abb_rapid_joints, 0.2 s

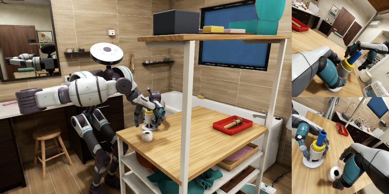R joints 138 63 -92 115 91 -60 13, 713 -204 89, 0 0 -100, 75 66 0, 82, tips 21 6 154, 29 109 155, 6 109 155. L joints 65 22 -29 131 40 -66 82, 649 -98 66, 1 -91 -40, -100 -1 0, 45, tips 21 -24 153, 30 -89 154, 6 -90 154. Torso joints 281. Camera 1319 -942 519, -61 74 -28, 77 63 -2
T_ROB_R: MoveAbsJ [138.5,62.9,-91.8,114.9,91.1,-59.8,13.1], vmax, fine, tool0;
T_ROB_R: g_MoveTo 82.2;
T_ROB_R: Set_thumb [20.9,6.1,153.8];
T_ROB_R: Set_index [29.5,108.7,154.7];
T_ROB_R: Set_middle [6.0,108.7,155.0];
T_ROB_L: MoveAbsJ [65.3,21.8,-29.5,130.8,40.3,-66.4,82.3], vmax, fine, tool0;
T_ROB_L: g_MoveTo 45.3;
T_ROB_L: Set_thumb [21.5,-24.2,153.1];
T_ROB_L: Set_index [30.1,-89.3,154.4];
T_ROB_L: Set_middle [6.0,-90.5,154.3];
Set_torso [281.5];

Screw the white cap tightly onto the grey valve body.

T_ROB_R: MoveAbsJ [137.9,63.0,-91.9,115.3,90.3,-59.4,13.3], vmax, fine, tool0;
T_ROB_R: g_MoveTo 82.7;
T_ROB_R: Set_thumb [21.0,6.2,153.8];
T_ROB_R: Set_index [29.4,108.9,154.7];
T_ROB_R: Set_middle [6.0,108.9,155.0];
T_ROB_L: MoveAbsJ [65.3,21.9,-29.5,130.8,40.3,-66.3,82.2], vmax, fine, tool0;
T_ROB_L: g_MoveTo 30.7;
T_ROB_L: Set_thumb [23.3,-49.8,147.8];
T_ROB_L: Set_index [30.0,-73.3,151.3];
T_ROB_L: Set_middle [5.6,-81.5,152.2];
